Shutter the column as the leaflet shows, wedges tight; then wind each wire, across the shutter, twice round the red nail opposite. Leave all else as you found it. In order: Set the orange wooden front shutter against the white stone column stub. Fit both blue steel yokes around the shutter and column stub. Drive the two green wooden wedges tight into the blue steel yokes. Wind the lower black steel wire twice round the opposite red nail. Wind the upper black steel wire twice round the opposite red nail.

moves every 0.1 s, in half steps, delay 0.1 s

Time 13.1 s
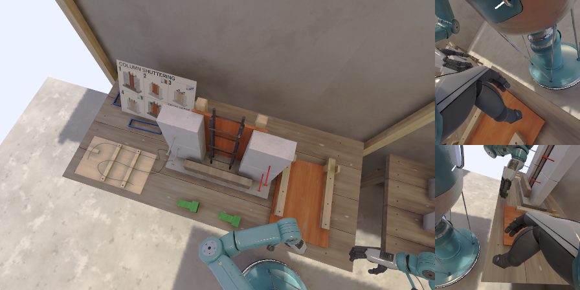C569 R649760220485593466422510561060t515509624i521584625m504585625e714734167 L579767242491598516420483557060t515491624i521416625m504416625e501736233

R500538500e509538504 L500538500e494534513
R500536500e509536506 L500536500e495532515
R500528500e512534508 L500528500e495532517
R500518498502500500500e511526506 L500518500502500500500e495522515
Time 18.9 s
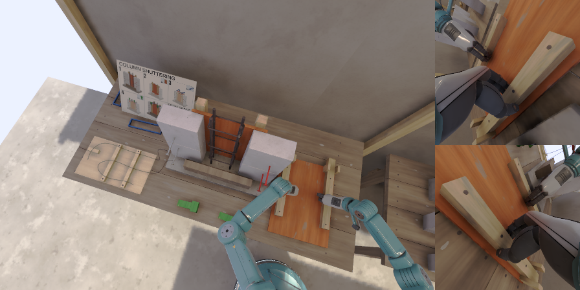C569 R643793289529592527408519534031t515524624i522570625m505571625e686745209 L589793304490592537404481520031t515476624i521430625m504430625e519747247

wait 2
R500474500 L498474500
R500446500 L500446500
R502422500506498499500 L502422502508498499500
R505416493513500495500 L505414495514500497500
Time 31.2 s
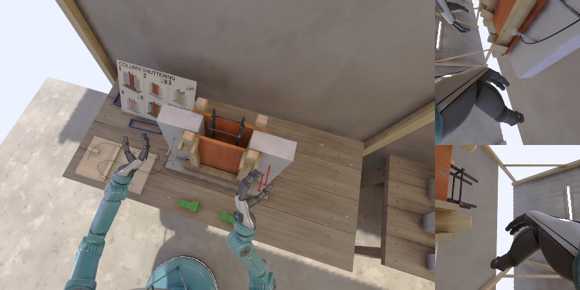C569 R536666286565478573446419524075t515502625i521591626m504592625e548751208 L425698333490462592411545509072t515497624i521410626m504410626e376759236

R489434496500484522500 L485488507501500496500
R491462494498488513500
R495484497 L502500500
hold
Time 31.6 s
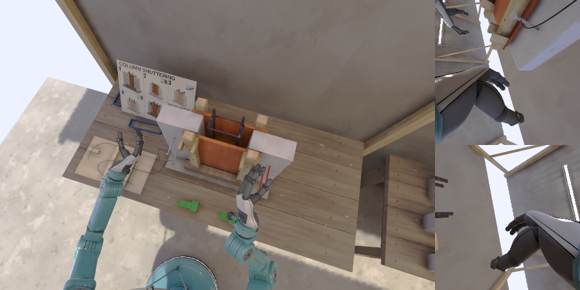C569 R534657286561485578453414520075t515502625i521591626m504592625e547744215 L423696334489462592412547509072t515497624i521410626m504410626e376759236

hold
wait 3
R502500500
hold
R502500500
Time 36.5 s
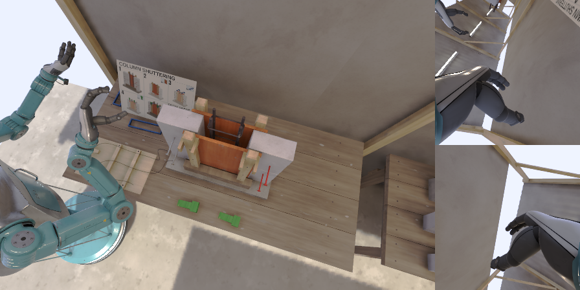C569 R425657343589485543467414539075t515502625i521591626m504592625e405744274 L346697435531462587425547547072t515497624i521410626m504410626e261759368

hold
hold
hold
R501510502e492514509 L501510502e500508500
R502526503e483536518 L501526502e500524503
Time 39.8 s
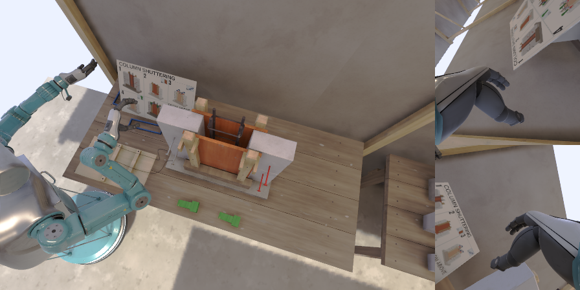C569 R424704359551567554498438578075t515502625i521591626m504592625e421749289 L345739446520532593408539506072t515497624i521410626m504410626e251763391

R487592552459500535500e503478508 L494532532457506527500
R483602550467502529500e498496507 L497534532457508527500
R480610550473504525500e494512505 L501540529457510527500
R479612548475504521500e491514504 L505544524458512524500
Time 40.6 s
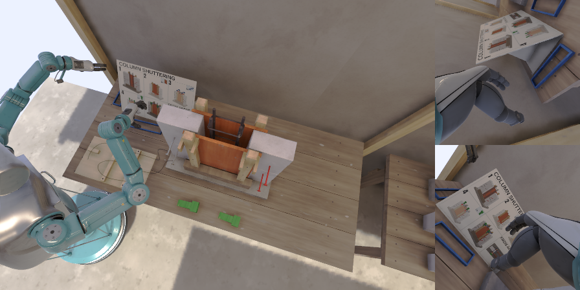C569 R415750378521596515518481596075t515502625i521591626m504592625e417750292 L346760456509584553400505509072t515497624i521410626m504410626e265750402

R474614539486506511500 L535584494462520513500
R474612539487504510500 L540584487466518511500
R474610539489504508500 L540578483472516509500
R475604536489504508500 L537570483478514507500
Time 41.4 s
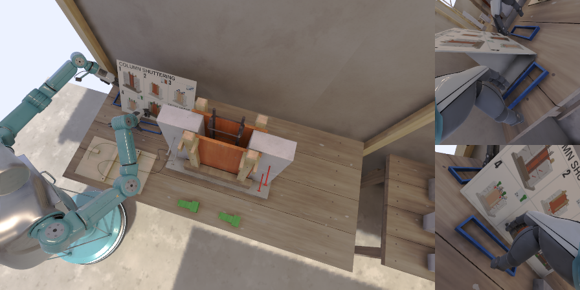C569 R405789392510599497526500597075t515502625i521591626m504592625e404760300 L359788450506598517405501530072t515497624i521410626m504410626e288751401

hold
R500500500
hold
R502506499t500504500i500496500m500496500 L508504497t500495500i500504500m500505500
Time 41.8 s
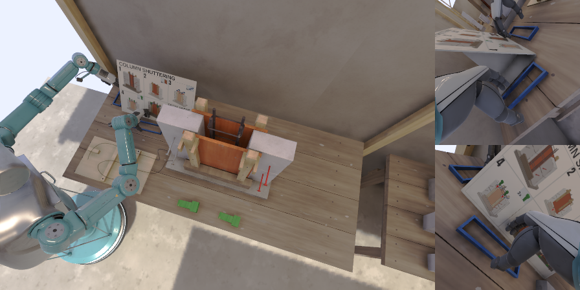C569 R405790392510599497526500597075t515502625i521591626m504592625e403760300 L359788450505598517405500530072t515497624i521410626m504410626e288751401

R500514497500498500500t500509500i499495500m500497500 L521512492
R500522497t500501500i500499500m500498500 L532518486i500504500
R499522498t500504500i500498500m500498500 L534520485500502500500t500497500i500501500m500501500
R499520498t500498500i500500499m500499500 L526522488t500490500i500505500m500503500
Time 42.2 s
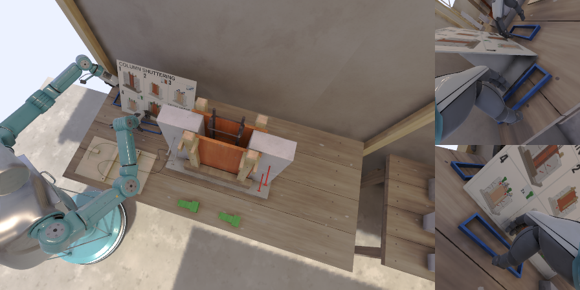C569 R405793391510599497525500597067t515506625i521588626m504589625e403762299 L365791447505598517405500531063t515492624i521414626m504414626e292752399

R500520500i500499500 L514526495t499500500i500501500m500501500
R500520500 L504528499t500502500
R500518500 L500528500m500499500
R500514500 L500520500t500502500
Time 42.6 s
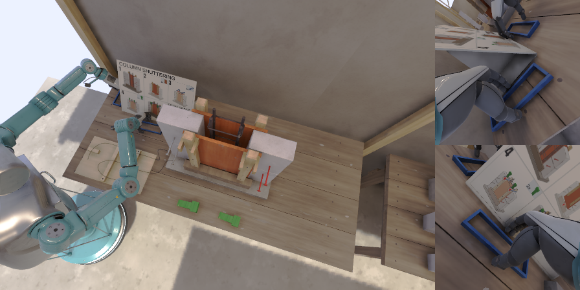C569 R405797391510599498525500597067t515506625i521587626m504588625e403763298 L367797447505598517405500531061t515491624i521415626m504415626e294753398

L500510500
hold
Ri500501500
Rt500504500i500496500m500495500 Lt500495500i500504500m500505500
hold
Rm500495500 Lt500495500i500505500m500505500
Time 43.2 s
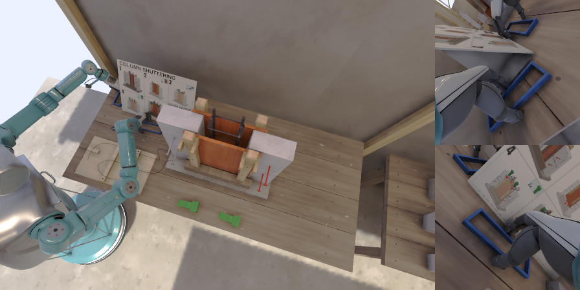C569 R405798391510599498525499597064t515507625i521587626m504585625e402764298 L367798447506598517405501531058t515490624i521416626m504417626e294754398

Rt500503500i500496500m500495500 Lt500496500m500505500
Rt500503500i500496500m500495500 Lt500496500i500505500m500506500
Rt500504500i500496500m500495500 Lt500496500m500506500
Ri500495500m500495500 Lt500501500i500505500m500500499
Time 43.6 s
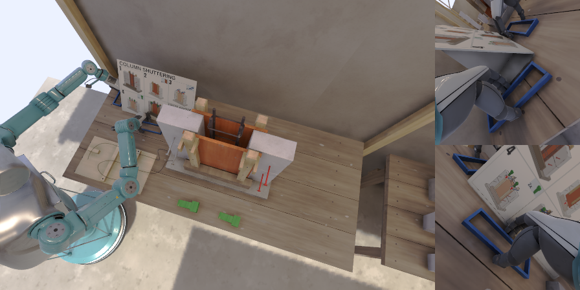C569 R405798391510599498525499597057t515510625i521585626m504579625e402764298 L367798447506598517405501531050t515486625i521418626m504422626e294754398

Rt500504500m500495500 Li500505500
Rt500504500i500495500m499500500
Rt500499500i500495500m500501500 Li500505500
Li500505500
Ri500495500 Li500505500
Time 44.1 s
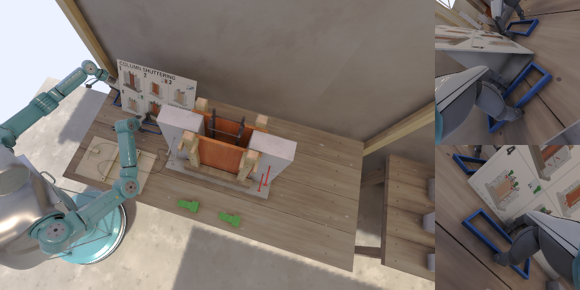C569 R405798391510599498525499597052t515512625i521580626m504578626e402764298 L367798447506598517405501531050t515487625i521422626m504421625e294754398

Ri500495500 Li500506500
Lt500499500i500502500
Ri500495500 Lt501485498i500510498m500504499
Ri500494500 Lt502471493i500519495m500509498
Lt503462489i500526493m500513497
Ri500494500 Lt503464489
Rt501507499i500495499m500497499 Lt503463489i499527493m500514497
Rt502522497i500486497m500492498
Rt503535492i500477494m500488497
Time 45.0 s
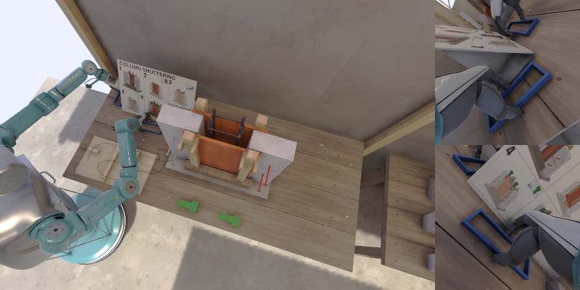C569 R405798392510599498525499597047t515514624i521575626m504576625e402764298 L367798447506598517405501531045t515483624i520424625m504423625e294754398

Rt503537490i500475493m500488497
R499490496t503538489i499473492m500486496 L497494502
R497468492i499472492 L492480503
R497440490e517476502 L485460504
R496426488 L474444502
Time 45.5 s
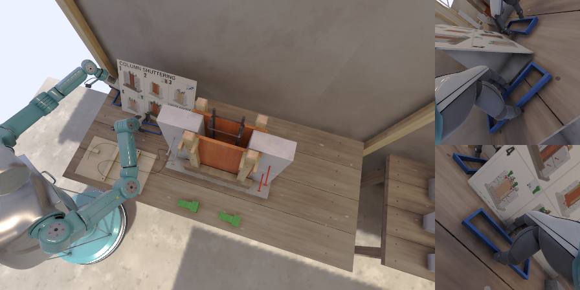C569 R405794390510599497525500597045t515515625i521574625m504575625e404762298 L366796447505598517405500531045t515483624i520424625m504424625e292753399

R496428488 L464440502
R496442491 L460442503
R497460492 L464448502
R499480496 L473458500
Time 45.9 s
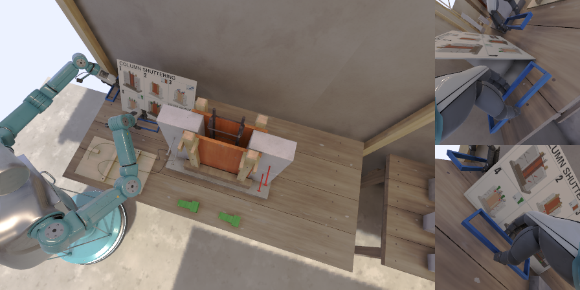C569 R404781388510599498525500597045t515515625i521574625m504575625e406758299 L358784448505598517405500531045t515483624i520424625m504424625e285750401

L483474500
L491488502
hold
hold
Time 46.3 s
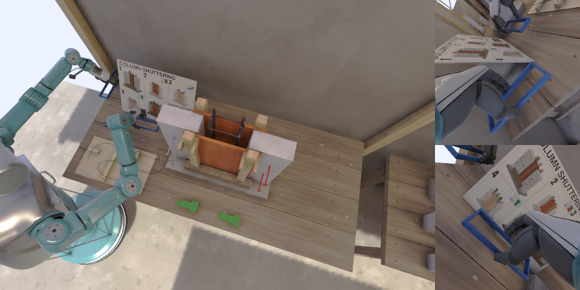C569 R404780388510599497525500597045t515515625i521574625m504575625e407757299 L355779448505598517405500531045t515483624i520424625m504424625e283750402

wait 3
R497498500
hold
hold
Rt502539488i499474492 Lt502462488
hold
hold
R505482476502498499500 L496480491
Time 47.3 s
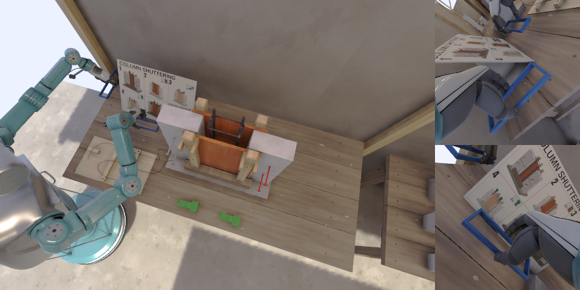C569 R404780388510599497525500597045t515515625i520574625m504575625e406758299 L355780448505598517405500531045t515483624i520424625m504424625e283749402

R509466451500494497500 L492462483502502499500
R514448425502492496500e547500453 L490440473503504498500
R517436412502492493500e563482441 L486430468505506496500
R518426407502490493500e563472441 L487422465506506498500
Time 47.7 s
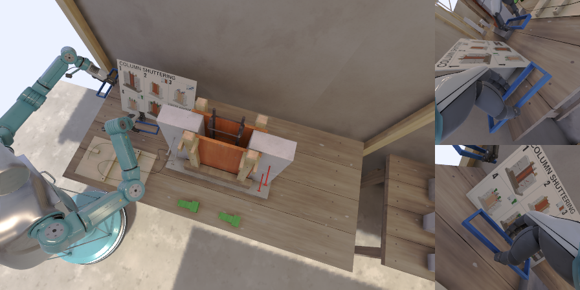C569 R406772377512599500521498598045t515515625i520574625m504575625e416757290 L354771444507598518406501533045t515483624i520424625m504424625e279748402

R515420409501488492500e551468447 L488418464506506498500
R514412418500486490500 L491416464506506498500
R511404424499484488500 L491414464508508497500
R508396437499482486500e545420469 L494416465509510496500
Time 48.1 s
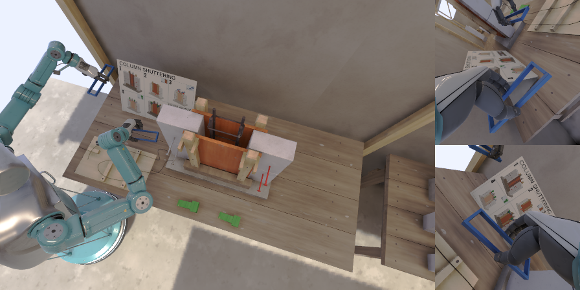C569 R409755359519598503512495599045t515515625i520574625m504575625e425750280 L351754437509597523407500537045t515483624i520424625m504424625e277743404

R505390446498480484500e548390467 L499416466510510497500
R499384456497480482500e537378473 L507416465513512498500
R494384465496480481500e522376479 L513418463516514498500
R492382469493480478500e509374481 L520424463522516499500
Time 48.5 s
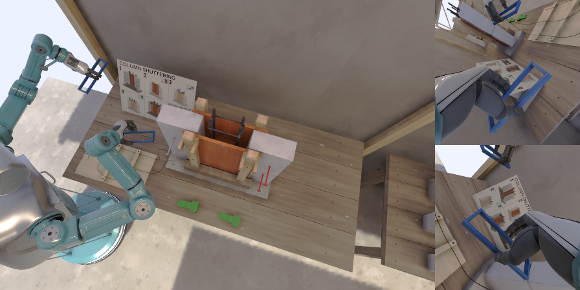C569 R410732348530595505496496600045t515515625i520574625m504575625e433726275 L352736430514594531411499545045t515483624i520424625m504424625e280736405

R489384466492480476500e498376477 L521432462526518501500
R488392457492480476500e491382464 L513444460524516502500
R489406451492482476500e486400461 L503456463520512503500e501466502
R491428454493488480500e487426465 L496466468515508504500e490468503
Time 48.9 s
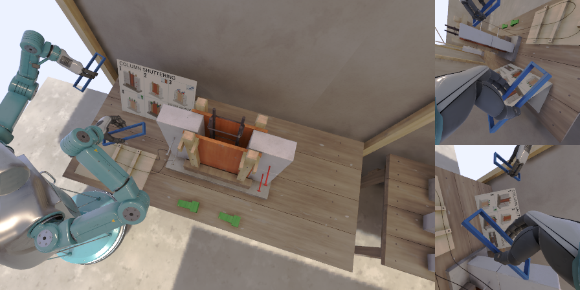C569 R409709340546589506482503598045t515515625i520574625m504575625e431702268 L355723422517588544416489554045t515483624i520424625m504423625e284728406

R494454465494492489500e490450470 L493476478511506502500e490476503
R497476482496496495500e494474482 L496488488e494490502
hold
hold
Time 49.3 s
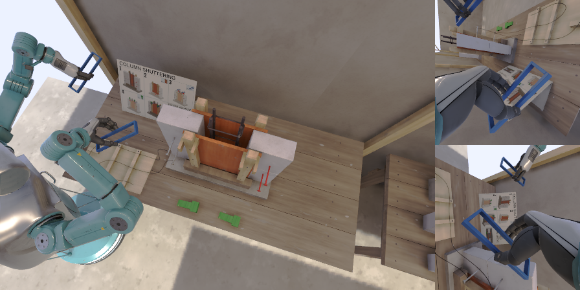C569 R408701334552585505477508597045t515515625i520574625m504575625e430695264 L355719418518585550419485556045t515483624i520424625m504423625e282725406

hold
R499498498 L499496498
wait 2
L499496498
hold
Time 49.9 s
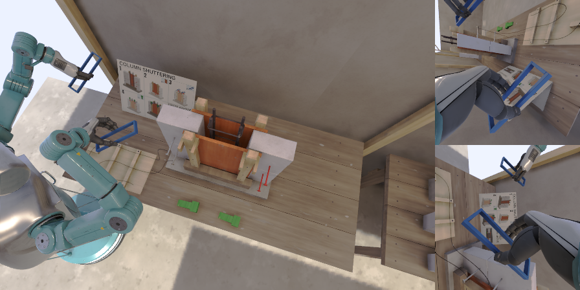C569 R408701334552585505477508597044t515515625i520574625m504575625e430695264 L355719418518585549418485556045t515483624i520424625m504423625e282725406

hold
hold
R499496498 L500496497
R498488497502500499500e497494502 L499488496e502490496
R498476497e495488504 L498476497e501478492
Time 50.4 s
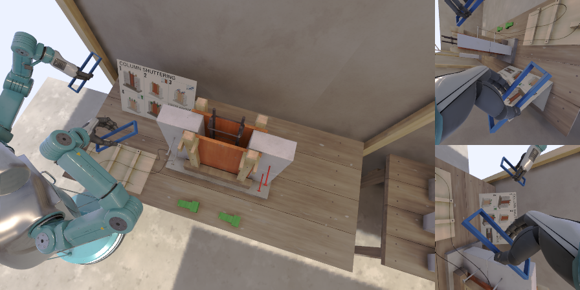C569 R408700334552585505477508597044t515515625i520574625m504575625e429695264 L355718418518585549419485556045t515483624i520424625m504423625e283724406

R495466496t501538488e491478504 L496464498502500499500e499468488
R498458497e488470501 L496458498t502462488i500525494m501513496e499460486
R499452498e487464500 L499452498e501452484
R499444498502500499500e483458500 L500444497e502444483
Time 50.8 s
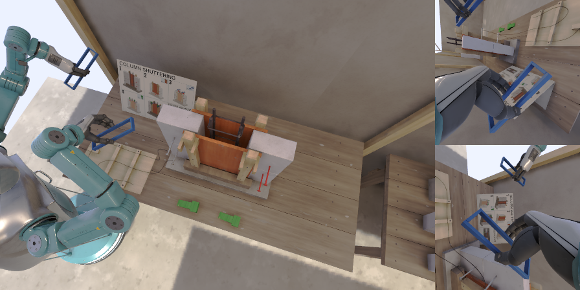C569 R407691333553585506477508597045t513515624i520574625m504575625e427689264 L354709418518585550418485556045t515483624i521424625m504423625e282716403

R497442500e483456500 L499442498e502444483
R497446500e484456499 L499446498e501446484
R499456498e486462495 L499456498e499454486
R502460499e488464494 L500458500e498456487
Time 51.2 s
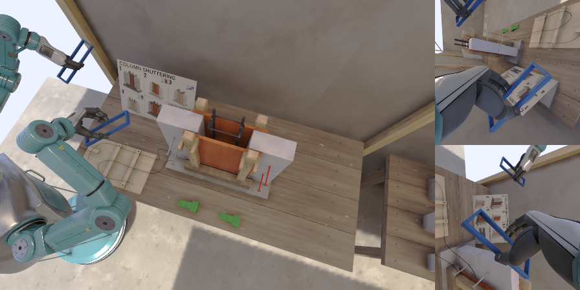C569 R407680333553585506477507597045t513515624i520574625m504575625e424680264 L354698417518585550419485556045t515483624i521424625m504423625e283705400

R500460500e488464497 L500458500502500499500e498456487
R497456500e486462498 L499456498e499454486
R499452498e486458495 L499454498e499452486
R499456498e486460495 L499456498e499452486
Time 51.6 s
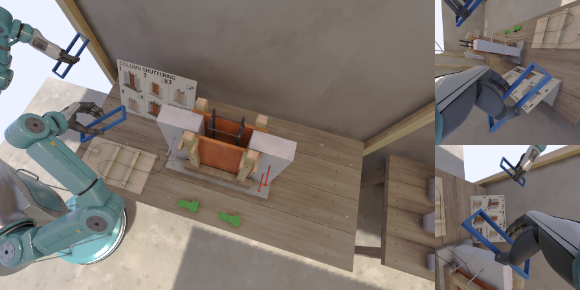C569 R407671333553585506477507597045t513515624i520574625m504575625e421672263 L354689417519585550419485556045t515483624i521424625m504423625e282695397

R500458500t504538488e488460497 L500458500e499452486
R500454500e488458497 L500454500e501450484
R500454500e488458497 L499452498e501448484
R500452500e486456498 L500452497e501446484
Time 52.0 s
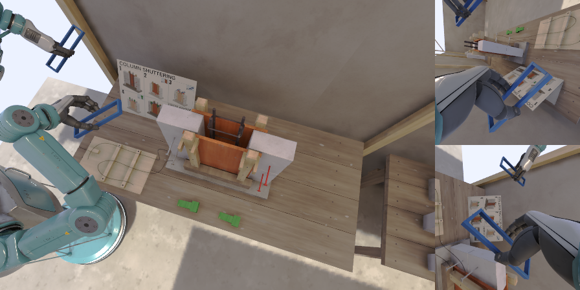C569 R407662333553585506477507597045t514515624i520574625m504575625e419664262 L354680418519585550418485556045t515483624i521424625m504423625e282685394

R500454500e488456497 L500454500e499448486
R498454501e488456497 L500454500e502448486
R500452500e487456500 L500452500500500500500e502446486
R500450500e487456500 L500452500e502446486
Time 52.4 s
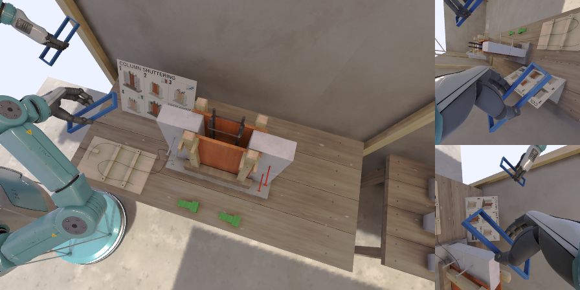C569 R407652334553585506477507597045t514515624i520574625m504575625e416655262 L354670418519585550419485556045t514483624i521424625m504423625e282674391

R500452500e488458501 L500452500e502448486
R500456500e488460501 L502454499e505450486
R500460500498500501500e490462500 L502460499e503454488
R500468500e492468499 L500468500e500460490
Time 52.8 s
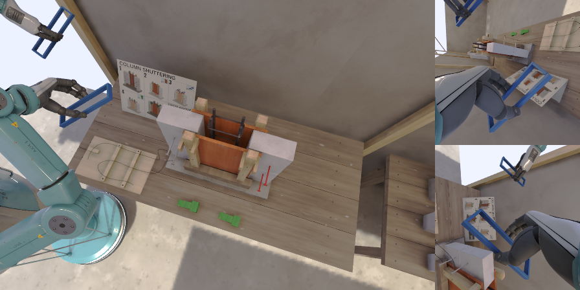C569 R407643334553585506477508597045t514515624i520574625m504575625e414646261 L355661418518585550418485556045t514483624i521424625m504423625e283664388

R501478502 L498478501500500500500t504462488m500514496
R501488502e496494505 L500490500498500501500e505486496
hold
hold
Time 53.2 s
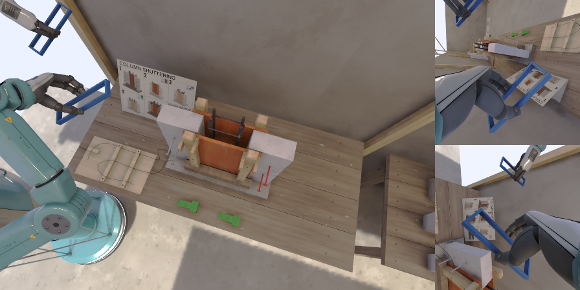C569 R408641334552585505477508597045t514515624i520574625m504575625e413644262 L355659418518585549419485556045t515483624i521424626m504423625e283660387

hold
hold
hold
hold
B501497501
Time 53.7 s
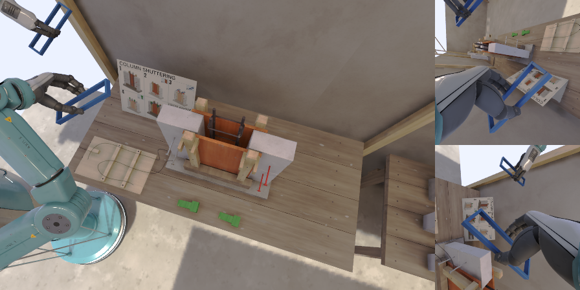C569 R408641334552585505477508597045t514515624i520574625m504575625e413644262 L355659418518585549419485556045t515483624i521424626m504423625e283660387

B502491503
B503485505
B504479507
B505474509
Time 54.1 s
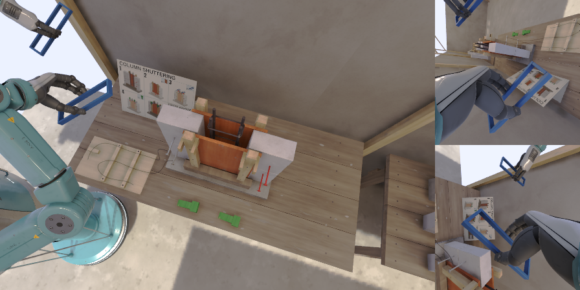C569 R411641333552585506476508597045t514515624i520574625m504575625e419644260 L357659416517585549418485555045t515483624i521424626m504423625e287660383

B506468511
B508463513
B509458515
B510454517
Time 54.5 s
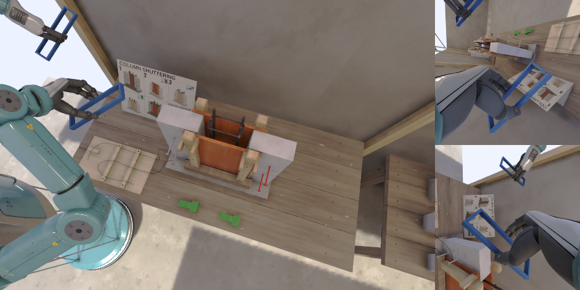C569 R421640329552585508473508596045t514515624i520574625m504575625e433644257 L364658410516585550416485552045t515483624i521424626m504423625e296660374

B511450518
B512445520
B513441521
B513439522
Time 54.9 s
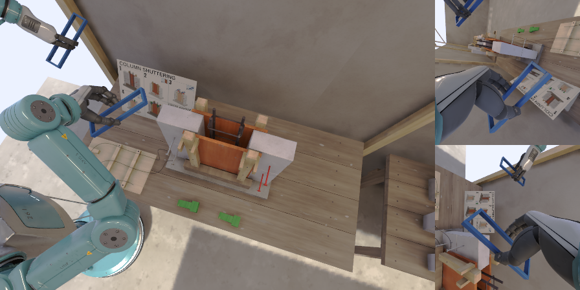C569 R437640324552585511467508594045t514515624i520574625m504575625e454644253 L375658402513585551413485547045t515483624i521424626m504423625e310660362

B514437523
B514434524
L500498500 B515432524
B515431524
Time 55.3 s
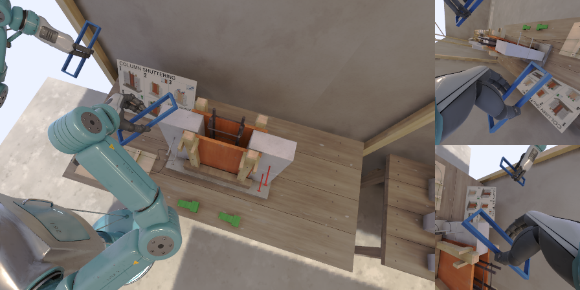C569 R458640320551585515460508591045t514515624i520574625m504575625e480644249 L391658393509585552410485541045t515483624i521424626m504423625e329660347

B516430525
B516430525
B515430525
B515431525
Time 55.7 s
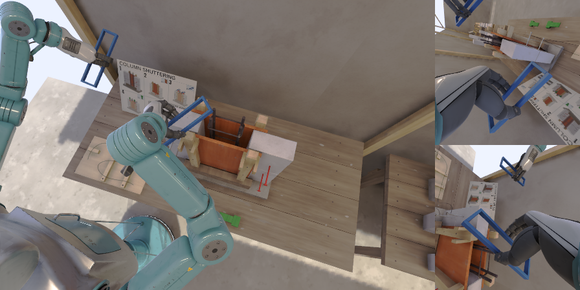C569 R481641316549585519453508588045t514515624i520574625m504575625e508644248 L408658384505585552407485534045t515483624i521424626m504423625e350660334

R499498498 B515432524
B515434523
B514436523
B513439522
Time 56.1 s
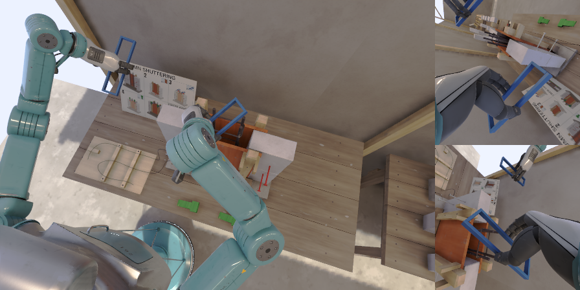C569 R503641314548585522447508584045t514515624i520574625m504575625e535644248 L426658377501585552405485526045t515483624i521424626m504423625e371660322

B512442521
B512446519
B511450518
B510454516
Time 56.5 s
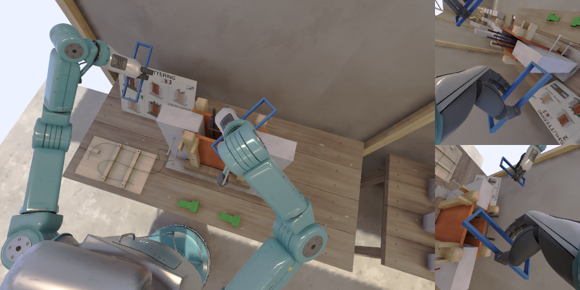C569 R522641314546585525442508581045t514515624i520574625m504575625e557644250 L441658371498585552403485520045t515483624i521424626m504423625e389660314

B509459515
B508464513
B506469511
B505474509
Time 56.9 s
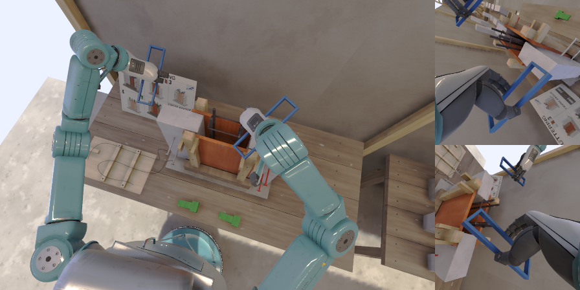C569 R535641315545585527438508578045t514515624i520574625m504575625e572644252 L451658368495585552403485516045t515483624i521424626m504423625e401660309

B504480507
B503486505
B501492503
hold
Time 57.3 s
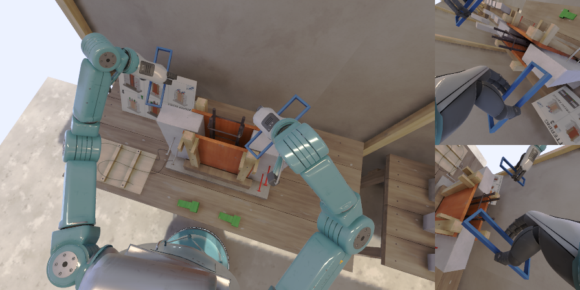C569 R541641315544585528437508577045t514515624i520574625m504575625e578644253 L456658367494585552402485514045t515483624i521424626m504423625e406660307

hold
hold
hold
hold
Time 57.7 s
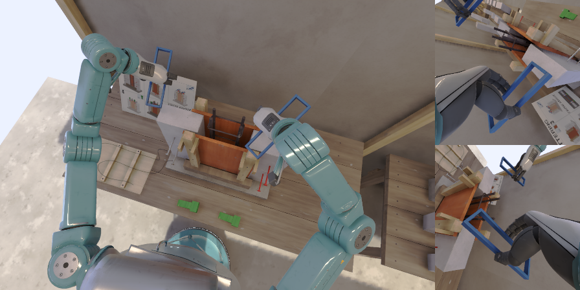C569 R540641315544585528437508577045t514515624i520574625m504575625e577644253 L456658367494585552402485514045t515483624i521424626m504423625e406660307

hold
hold
R499506504494494501500e500494498 L512496488493504497500
R500516510486486502500e501492496 L522494474485508497500
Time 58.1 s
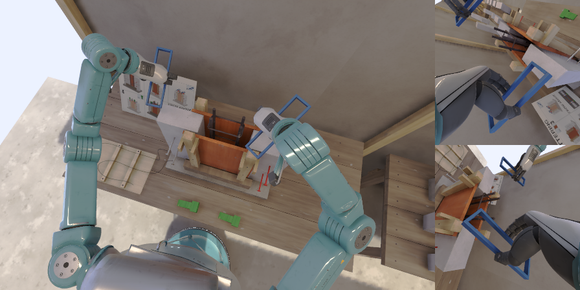C569 R540641316544586527435509576045t514515624i520574625m504575625e578644253 L457658366495586551402486515045t515483624i521424626m504423625e406660307

R501518516479478506500e492494503 L520480462477510494500
R498516521474472511500 L514470455473512495500t502462488e514464498
R492516524470464516500 L529488448473512495500e506476497
R492520526471460519500 L551518444475510496500e506500501
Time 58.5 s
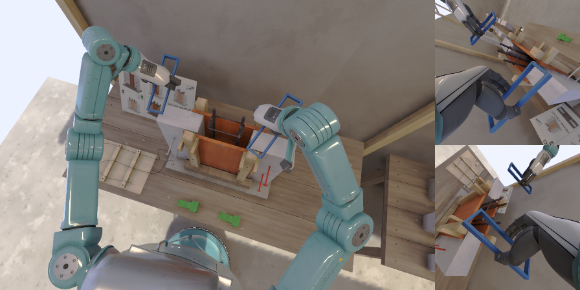C569 R540646320532593519421516559045t514515624i520574625m504575625e574643255 L462655356502594534404493525045t515483624i521424626m504423625e409655307

R494542525476462525500 L568540447480506500500e513524502
R494568523480466526500 L573550452486504499500
R495586517488472523500 L570550459490504500500
R494590511493480519500 L563546464492504499500
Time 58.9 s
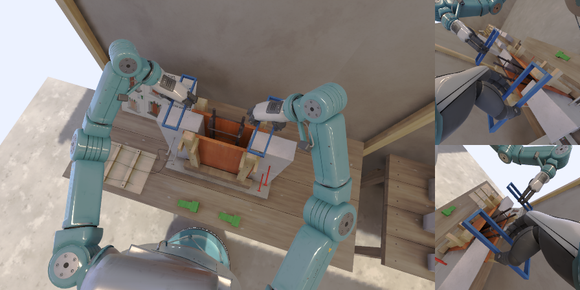C569 R537659324512599510406508534045t514515624i520574625m504575625e571651260 L476665346504597523405497530045t515483624i521424626m504423625e413662308

R497574507497488515500 L548536473494502499500
R499550504497492509500 L531524482
R498524502 L515510491
hold
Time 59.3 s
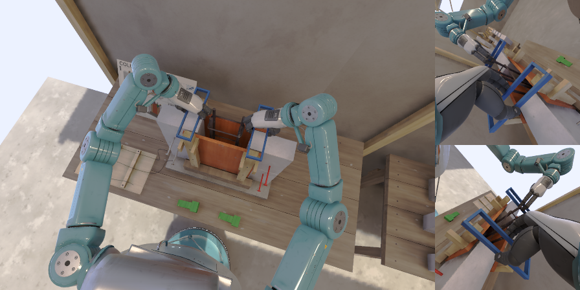C569 R537671326503600508404501528045t514515624i520574625m504575625e572660260 L484671342504598520405498530045t515483624i521424626m504423625e416666308

R500498498500500500500
hold
hold
hold
hold
